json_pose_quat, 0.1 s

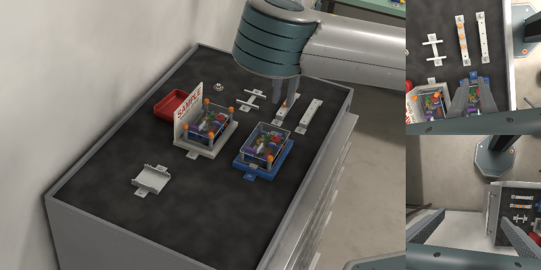R 472 -225 416, 0 0 -100, 0 100 0, 128. L 476 202 103, -1 1 -100, -100 -9 0, 20. Base. Camera 122 1153 858, 38 -65 -66, -85 -53 3
{"right": {"position": [0.472, -0.225, 0.416], "rotation": [0.001, 0.000, -1.000, 0.000], "gripper": 0.128}, "left": {"position": [0.476, 0.202, 0.103], "rotation": [0.001, -0.737, 0.676, 0.004], "gripper": 0.020}, "base": [0.000, 0.000, 0.000]}

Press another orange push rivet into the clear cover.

{"right": {"position": [0.471, -0.225, 0.416], "rotation": [0.000, 0.000, -1.000, 0.000]}, "left": {"position": [0.495, 0.136, 0.089], "rotation": [0.000, -0.736, 0.677, 0.000]}}
